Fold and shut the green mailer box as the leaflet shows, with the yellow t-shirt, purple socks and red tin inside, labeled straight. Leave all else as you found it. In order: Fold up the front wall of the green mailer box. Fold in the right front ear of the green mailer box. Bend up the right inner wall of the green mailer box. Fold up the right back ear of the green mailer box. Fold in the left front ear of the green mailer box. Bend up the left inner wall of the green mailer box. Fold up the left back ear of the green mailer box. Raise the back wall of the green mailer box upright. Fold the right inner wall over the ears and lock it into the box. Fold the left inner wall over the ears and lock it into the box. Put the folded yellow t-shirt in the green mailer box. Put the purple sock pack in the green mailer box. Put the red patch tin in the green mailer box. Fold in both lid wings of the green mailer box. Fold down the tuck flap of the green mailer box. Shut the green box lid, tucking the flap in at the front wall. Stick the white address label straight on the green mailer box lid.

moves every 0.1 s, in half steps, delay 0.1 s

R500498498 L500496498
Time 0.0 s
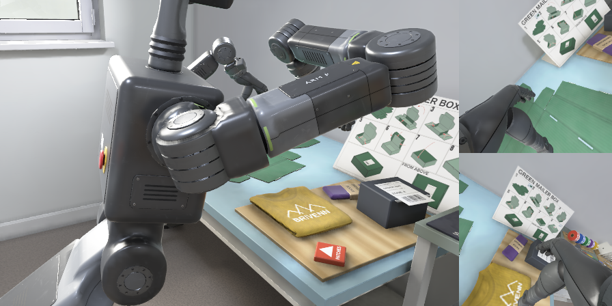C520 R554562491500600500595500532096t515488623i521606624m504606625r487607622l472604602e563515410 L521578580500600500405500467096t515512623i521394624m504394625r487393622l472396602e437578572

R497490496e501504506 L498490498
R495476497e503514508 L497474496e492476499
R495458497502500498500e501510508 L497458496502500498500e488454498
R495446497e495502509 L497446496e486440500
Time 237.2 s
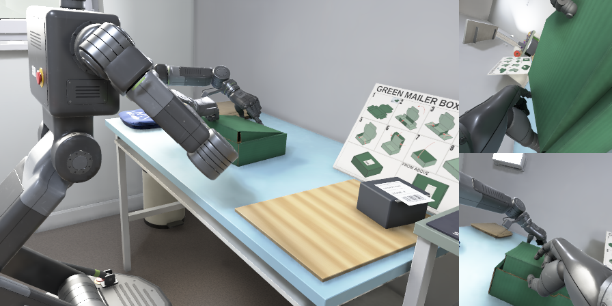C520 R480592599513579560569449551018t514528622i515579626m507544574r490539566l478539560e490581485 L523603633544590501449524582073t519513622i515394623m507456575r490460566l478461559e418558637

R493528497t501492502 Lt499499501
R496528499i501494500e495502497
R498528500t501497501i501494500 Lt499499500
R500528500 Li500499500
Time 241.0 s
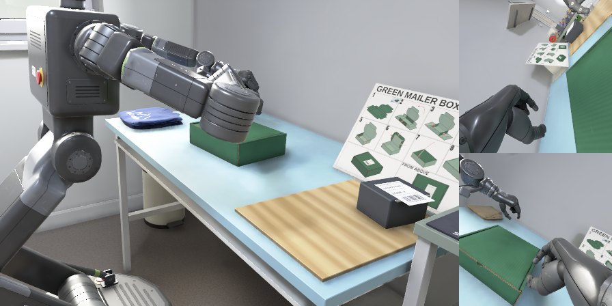C520 R515578557497592539564472572014t515526624i515567625m507544574r490540566l479539559e498540441 L523579635560580511427548548016t516476624i515434626m507456575r490460566l478461559e404526655

R572500420481490509500 L497498482489470483500t500499500i500501500m500501500r500500501l501500500
R570500420481490507500 L498500486489468483500t500499500i500501500r500500501
R553498439485490506500 L496504486490468485500t500490498i501507498m500500499r500500498l500500499
R522498470 L496502486490468485500t499499500i499497500m499500500r500500499l500500501
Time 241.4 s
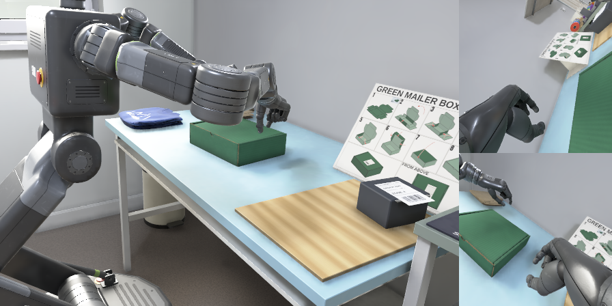C520 R529578541489596527560485579014t515526624i515567625m507544574r490540566l479539559e495532434 L523579632565573519425560526009t516472624i516439625m507457574r490460566l479461559e410517652

L498500486491468483500t499500501r500501500
L497500484491468483500m500500501r500500501e522530488
R496498503 L497500482490468485500e517546491
L497502482490468485500e517550489
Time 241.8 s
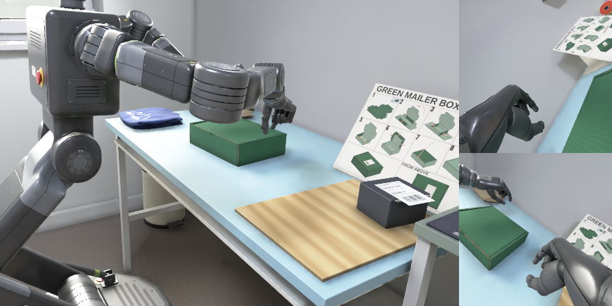C520 R530578540488596526559486579014t515526624i515567625m507544574r490540566l479539559e494532434 L522579629567568529428570504011t515472625i515435625m506456574r490460566l479461560e414522650

L497502484489468483500e520550485
L497500484489468483500e523550480
L497502482489468483500
L499500482489470483500
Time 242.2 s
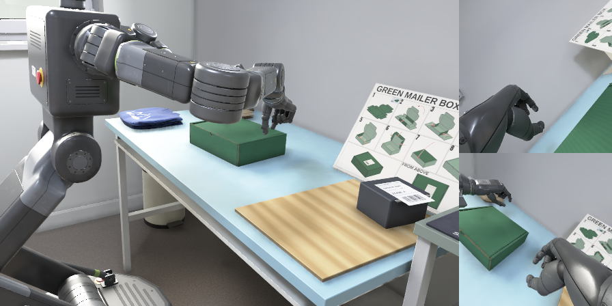C520 R530578540488596526559486579014t515526624i515567625m507544574r490540566l479539559e494532434 L522580625567563540438577482011t515472625i515435625m506456574r490460566l479461560e419533646

L499500484489470483500
L497500484490468485500e527554463
L496500486492474489500e518550471
hold
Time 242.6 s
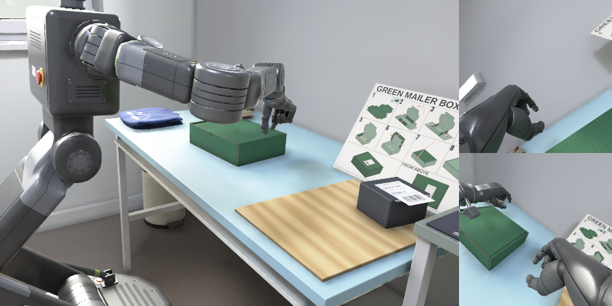C520 R530578540488596526559486579014t515526624i515567625m507544574r490540566l479539559e494532434 L522580622563560549452580464011t515472625i515435625m506456574r490460566l479461560e424543639

hold
hold
hold
hold
hold
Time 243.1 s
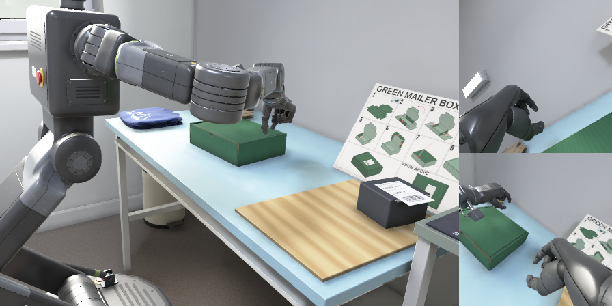C520 R530578540488596526559486579014t515526624i515567625m507544574r490540566l479539559e495532434 L522580622563559550453580464011t515472625i515435625m506456574r490460566l479461560e424544639

L496498501500500498500
R496498501
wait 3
B500498499
B499493497
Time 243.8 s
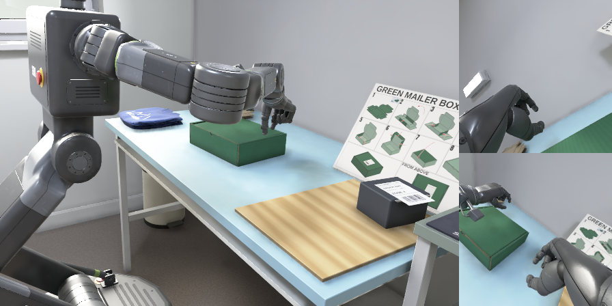C520 R530578540488596526559486579014t515526624i515567625m507544574r490540566l479539559e495532434 L522580622564559550454581464011t515472625i515435625m506456574r490460566l479461560e424544639

R498496498 B498486494
B497479490
R499498494500500500500 B496471486
B495464483
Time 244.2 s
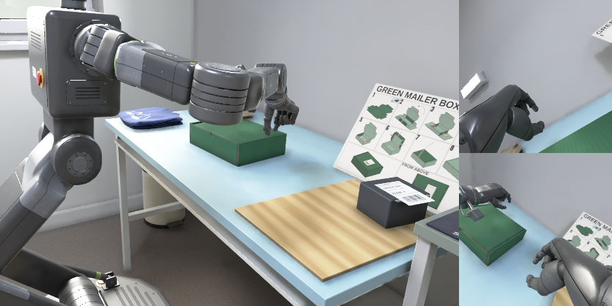C520 R532578531489596526561486578014t515526624i515567625m507544574r490540566l479539559e495532423 L527580614565559548453581465011t515472625i515435625m506456574r490460566l479461560e431544630

B494459481
B492453478
B492449476
L498496498 B491445474
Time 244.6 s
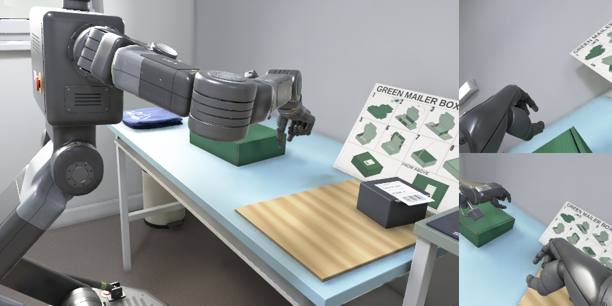C520 R540578506491596526566486574014t515526624i515567625m507544574r490540566l479539559e496532400 L539580589568559544451581467011t515472625i515435625m506456574r490460566l479461560e445544610

B491441472
B490438470
B490436469
B489435469
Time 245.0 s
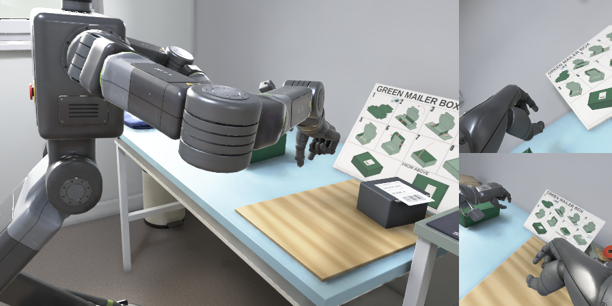C520 R548578470493596527572486568014t515526624i515567625m507544574r490540566l479539559e495532367 L554580552571559538448581472011t515472625i515435625m506456574r490460566l479461560e463544581

B489436470
B490437470
B490438471
B491441472
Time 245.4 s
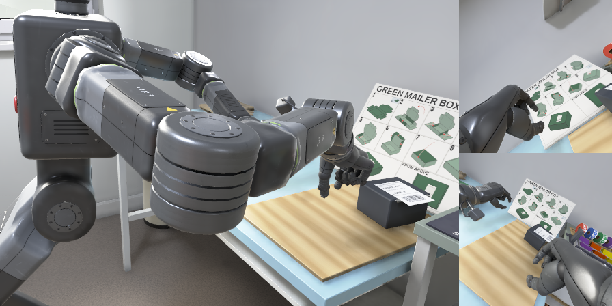C520 R552578431495596528578486562014t515526624i515567625m507544574r490540566l479539559e491532334 L566580513574559532446581477011t515472625i515435625m506456574r490460566l479461560e478544550

B491444473
B492449475
B493454478
B494459481
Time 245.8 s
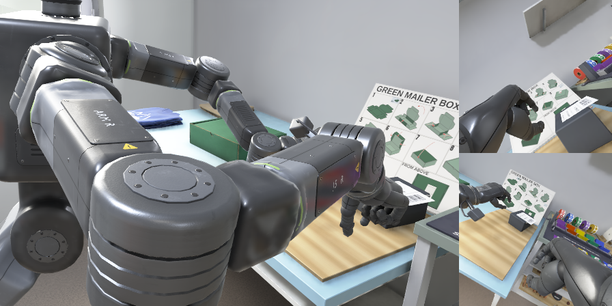C520 R554578397497596528582486555014t515526624i515567625m507544574r490540566l479539559e486532307 L574580478576559526444581481011t515472625i515435625m506456574r490460566l479461560e488544523

L499498504500500500500 B495465484
B496472487
B497479490
B498486493
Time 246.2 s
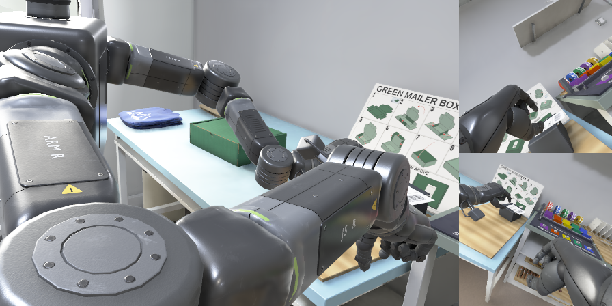C520 R554578377499596528585486552014t515526624i515567625m507544574r490540566l479539559e482532292 L577580457577559523443581484011t515472625i515435625m506456574r490460566l479461560e493544508

hold
hold
hold
hold
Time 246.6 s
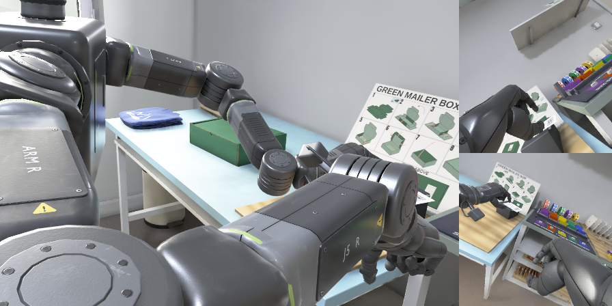C520 R553578374499596528585486551014t515526624i515567625m507544574r490540566l479539559e481532290 L578580454578559522443581484011t515472625i515435625m506456574r490460566l479461560e493544506

hold
hold
hold
hold
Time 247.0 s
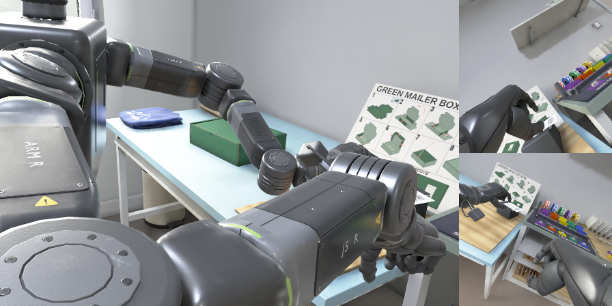C520 R553578374499596528585486551014t515526624i515567625m507544574r490540566l479539559e481532290 L578580453578559522443581484011t515472625i515435625m506456574r490460566l479461560e494544506

hold
L518522509501500492500e492534491
L537544518504500485500e487566480
L548556523506500485500e483576472
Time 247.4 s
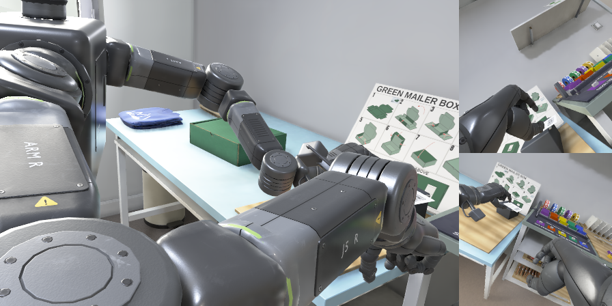C520 R553578374499596528585486551014t515526624i515567625m507544574r490540566l479539559e481532290 L579581454579557522445582484011t515472625i515435625m506456574r490460566l479461560e493546505

L552550522504500485500e484568464
L558542523502500488500e489560455
L558532523501500492500e498538452
L548520519
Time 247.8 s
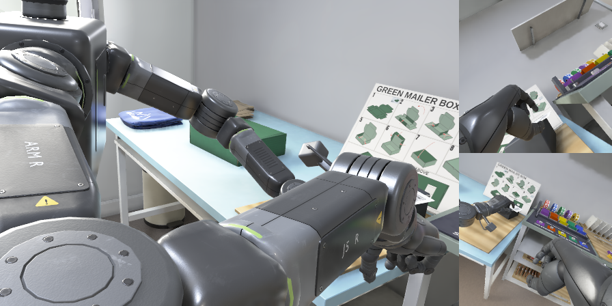C520 R553578374499596528585486551014t515526624i515567625m507544574r490540566l479539559e481532290 L593593459584548524454588486011t515472625i515435625m506456574r490460566l479461560e490562496

L532504511
L524498508
L522498509
L513498506
